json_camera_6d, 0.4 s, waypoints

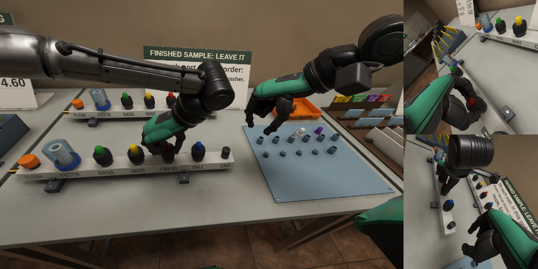R 136 -20 371, -5 72 69, -80 -44 40, 13, tips 15 27 124, 15 66 126, 7 43 74, -10 40 66, -22 39 59. L -91 38 406, -5 71 70, 99 11 -5, 28, tips 16 -24 124, 24 -68 125, 6 -66 124, -10 -43 56, -22 -41 51. Base. Head -19 36. Camera 407, 5 -72 -69
{"right": {"position": [0.136, -0.020, 0.371], "rotation": [-0.592, 0.534, -0.604, -0.804, -0.438, 0.401], "gripper": 0.013, "thumb": [0.015, 0.027, 0.124], "index": [0.015, 0.066, 0.126], "middle": [0.007, 0.043, 0.074], "ring": [-0.010, 0.040, 0.066], "little": [-0.022, 0.039, 0.059]}, "left": {"position": [-0.091, 0.038, 0.406], "rotation": [0.110, -0.693, 0.713, 0.993, 0.109, -0.047], "gripper": 0.028, "thumb": [0.016, -0.024, 0.124], "index": [0.024, -0.068, 0.125], "middle": [0.006, -0.066, 0.124], "ring": [-0.010, -0.043, 0.056], "little": [-0.022, -0.041, 0.051]}, "base": [0.000, 0.000, 0.000], "head": [-0.330, 0.620]}

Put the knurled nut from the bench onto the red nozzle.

{"right": {"position": [0.137, -0.020, 0.371], "rotation": [-0.592, 0.534, -0.604, -0.804, -0.439, 0.401], "gripper": 0.013, "thumb": [0.015, 0.027, 0.124], "index": [0.015, 0.066, 0.126], "middle": [0.007, 0.044, 0.074], "ring": [-0.010, 0.040, 0.066], "little": [-0.022, 0.040, 0.059]}, "left": {"position": [-0.090, 0.042, 0.408], "rotation": [0.821, -0.367, 0.437, 0.570, 0.581, -0.581], "gripper": 0.014, "thumb": [0.018, -0.053, 0.115], "index": [0.021, -0.052, 0.120], "middle": [0.006, -0.056, 0.121], "ring": [-0.010, -0.043, 0.056], "little": [-0.021, -0.041, 0.051]}, "base": [0.000, 0.000, 0.000], "head": [-0.330, 0.620]}
